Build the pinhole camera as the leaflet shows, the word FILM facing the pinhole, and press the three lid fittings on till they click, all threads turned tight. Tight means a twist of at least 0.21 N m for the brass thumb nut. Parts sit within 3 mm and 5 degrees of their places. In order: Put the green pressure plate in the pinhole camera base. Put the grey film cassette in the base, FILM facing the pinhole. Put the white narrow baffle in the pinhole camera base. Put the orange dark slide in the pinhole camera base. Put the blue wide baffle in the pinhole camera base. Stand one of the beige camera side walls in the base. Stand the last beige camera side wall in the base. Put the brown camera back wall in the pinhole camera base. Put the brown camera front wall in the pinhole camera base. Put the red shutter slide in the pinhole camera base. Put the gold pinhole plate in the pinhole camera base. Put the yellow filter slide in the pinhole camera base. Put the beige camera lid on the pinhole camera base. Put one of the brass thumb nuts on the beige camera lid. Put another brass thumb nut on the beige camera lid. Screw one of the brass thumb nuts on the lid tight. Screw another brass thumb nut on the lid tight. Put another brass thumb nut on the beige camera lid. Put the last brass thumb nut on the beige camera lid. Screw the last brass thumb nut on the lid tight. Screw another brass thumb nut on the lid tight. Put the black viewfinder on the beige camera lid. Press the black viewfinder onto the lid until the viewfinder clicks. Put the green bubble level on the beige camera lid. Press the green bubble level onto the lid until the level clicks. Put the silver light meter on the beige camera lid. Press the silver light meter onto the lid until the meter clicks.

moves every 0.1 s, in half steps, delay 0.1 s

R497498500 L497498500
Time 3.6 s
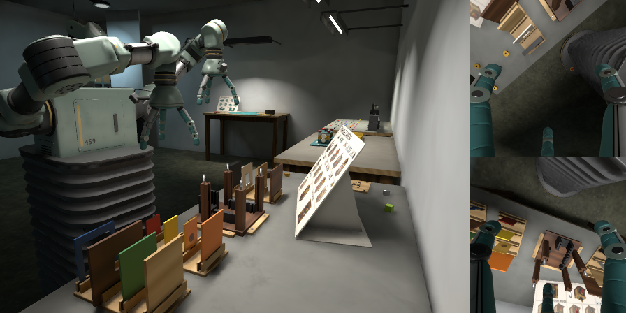C513 R454535456499600500559500581142t500418647i571541647m429541647e414490400 L483511532500600500441500419142t500582647i571459647m429459647e456459597

R497492500 L497492500
R497480500e501484501 L497480500e503482497
R497462500e500466500 L496460498e502464496
R496442501e500448500 L496442498e502448496
R494434500e499440501 L494434500e500440494
R494436500e499442501 L496436501e502442496
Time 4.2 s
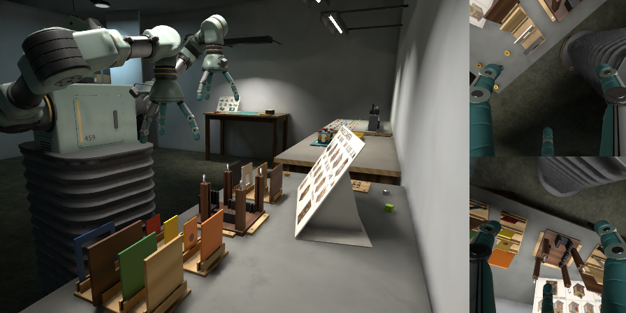C513 R454530456499600500559500581142t500418647i571541647m429541647e414485400 L483506532500600500441500419142t500582647i571459647m429459647e455454597

R496442498e500446500 L497442500e503444497
R497446500e503450500 L497446500e504446496
R499450499e503452500 L497450500e506448497
R497460500e504460499 L497460500e510454499
Re503476497 L496476498
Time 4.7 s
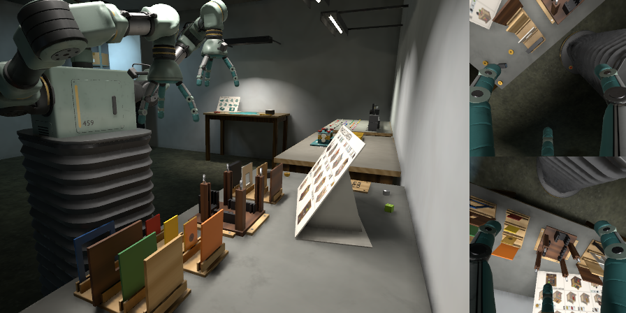C513 R454518456499600500559500581142t500418647i571541647m429541647e414473400 L483493532500600500441500419142t500582647i571459647m429459647e455442596

hold
hold
hold
hold
hold
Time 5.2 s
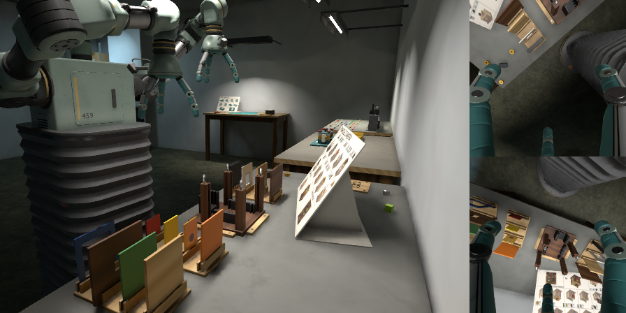C513 R454516456499600500559500581142t500418647i571541647m429541647e414470400 L483491532500600500441500419142t500582647i571459647m429459647e456439597

hold
L497496503500498500500
L500498508499494499500
L502500517497488500500
L505504528496482498500
L509508538494476500500
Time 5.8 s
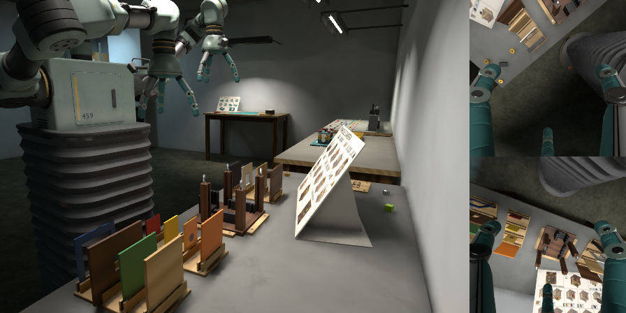C513 R454515456499600500559500581142t500418647i571541647m429541647e414470400 L483491533500600499444500417142t500582647i571459647m429459647e456440598

L510512546493472501500
L512518551491466503500
L512524554491462505500
L512534554490458507500
L511542553488456508500
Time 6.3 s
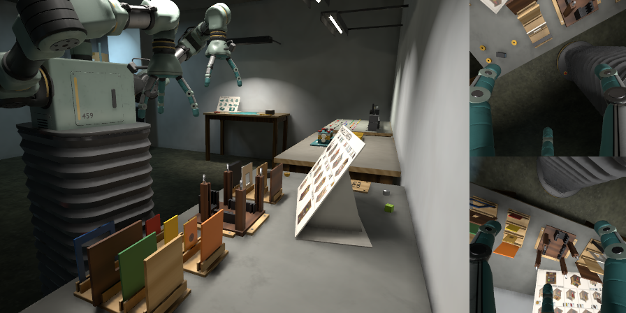C513 R454515456499600500559500581142t500418647i571541647m429541647e414470400 L486495542500600494463494407142t500582647i571459647m429459647e454449608

L510552548488456511500
L511558541490456512500e513594543
L509566530490456515500e520600533
L509570516491458517500e530604524
L508574500492462518500e538608514
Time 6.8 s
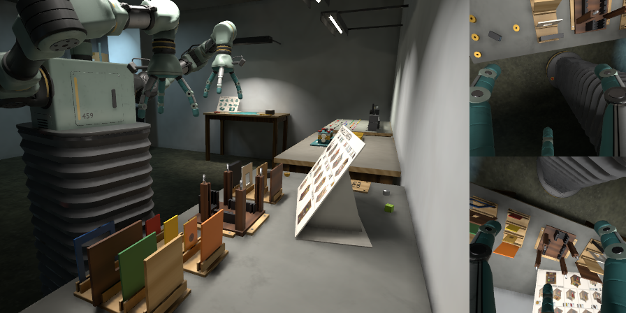C513 R454515456499600500559500581142t500418647i571541647m429541647e414470400 L489506552495599484495483401142t500582647i571459647m429459647e455468618

L508572485495466518500e550604497
L507572469498470518500e559602484
L507566455502472517500e566590468
L508560444504476516500
Re503502503 L505550435505480511500e574572447
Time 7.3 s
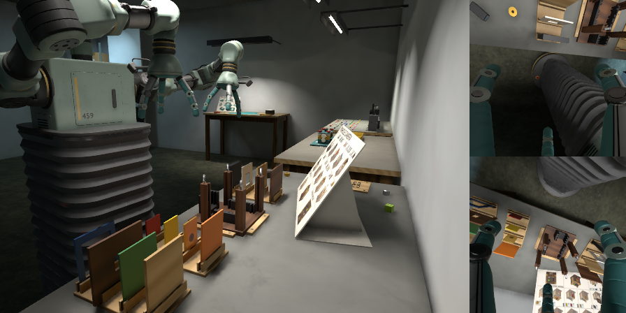C513 R454515456499600500559500581142t500418647i571541647m429541647e414470400 L491522549486596477523481405142t500582647i571459647m429459647e465489618

Re503502503 L502542429508484509500e573562437
L501530425511486503500e576544429
L501522422516488499500e576528420
L500514424516488496500e569514422
L500506426516488493500e563498421
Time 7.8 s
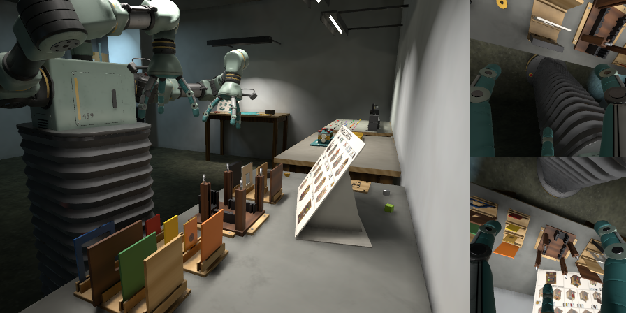C513 R454515456499600500559500581142t500418647i571541647m429541647e414470400 L493531534483597482536489407142t500582647i571459647m429459647e480501605

L498500433516490491500e556488423
L499494441516490488500e551484428
Re503500503 L499492449515492486500e540478432
L500490456513492485500e533476439
L498490463512492486500e526474449
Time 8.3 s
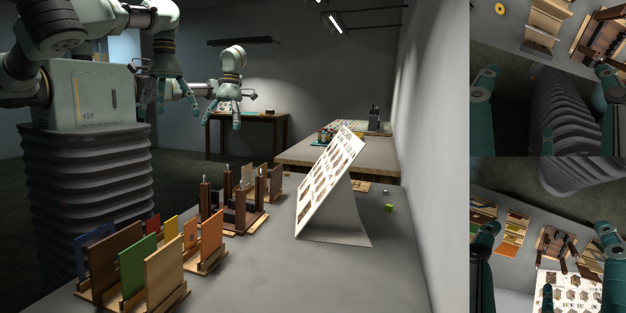C513 R454515456499600500559500581142t500418647i571541647m429541647e414470400 L494532520490599492543497410142t500582647i571459647m429459647e491499590

L498488469510494488500e521474455
L498490477507494490500
L498490483504496493500
hold
hold
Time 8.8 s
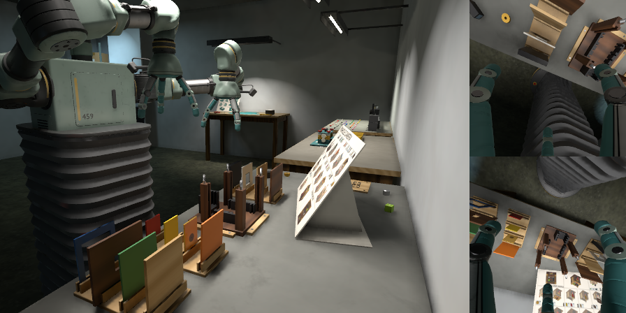C513 R454515456499600500559500581142t500418647i571541647m429541647e414470400 L494531514499600499547500412142t500582647i571459647m429459647e496494581

L497496500501500499500
hold
hold
hold
hold
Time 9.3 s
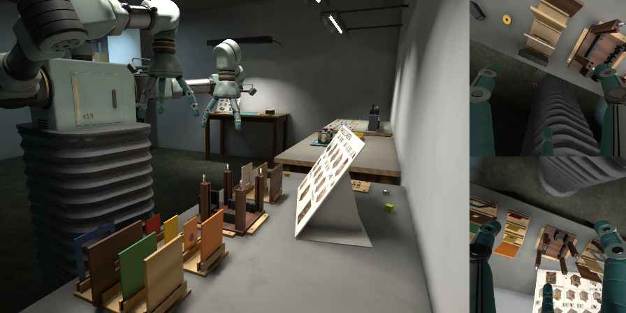C513 R454515456499600500559500581142t500418647i571541647m429541647e414470400 L494530514500600500548500412142t500582647i571459647m429459647e496494580

hold
L494496500
L493494498
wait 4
R499504484500498500500t500507500i494496500m506496500
R501512466500494500500t500512500i490494500m510494500
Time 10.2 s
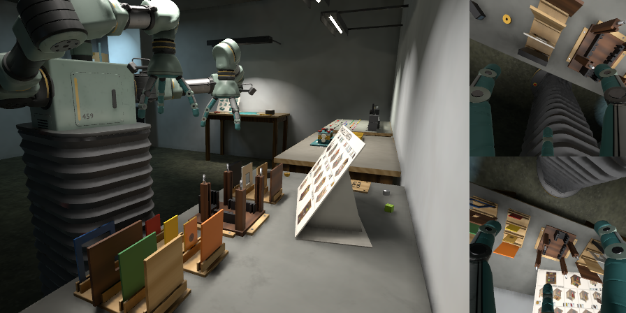C513 R454515456499600500559500581142t500418647i571541647m429541647e414470400 L494530514500600500548500412142t500582647i571459647m429459647e496494580

R505526429500490500500t500511500i490494500m510494500
R508536397501484499500t500509499i491495499m509495499
R509546369500480497500t500506500i491495500m509495500
R506548354499478499500t500505500i490495500m510495500
R502548350499476499500t500506500i490494500m510494500
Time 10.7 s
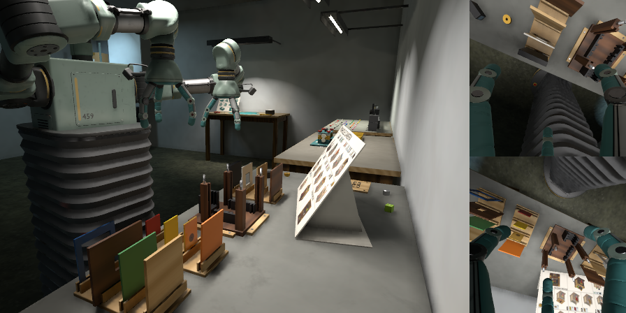C513 R456521441500600501552500585116t500433647i557532647m443532647e407474391 L494530514500600500548500412142t500582647i571459647m429459647e496494580

R502548350500474500500t500507500i490494500m510494500
R501548351500472500500t500508500i490494500m510494500
R501550351499472499500t500508500i490494500m510494500
R498554351499470499500t500508500i490494500m510494500
R498560354499468499500t500508500i490494500m510494500
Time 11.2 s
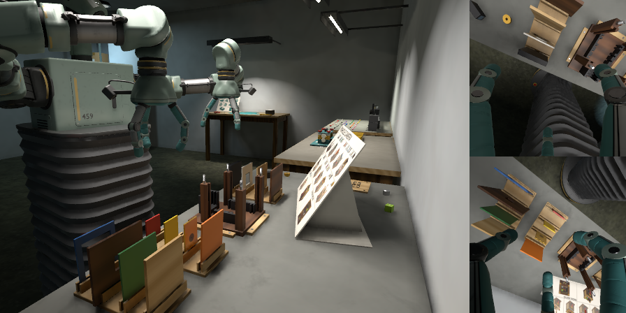C513 R457531413500600501537499593089t500442647i543525647m457525647e393479379 L494530514500600500548500412142t500582647i571459647m429459647e496494580

R496570358499464499500t500509500i489494500m511494500
R497580368499462499500t500511500i489494500m511494500
R495596389497460500500t500512500i489494500m511494500
R497604415497460500500t500512500i489494500m511494500
R499592449499468499500t500512500i495497500m505497500
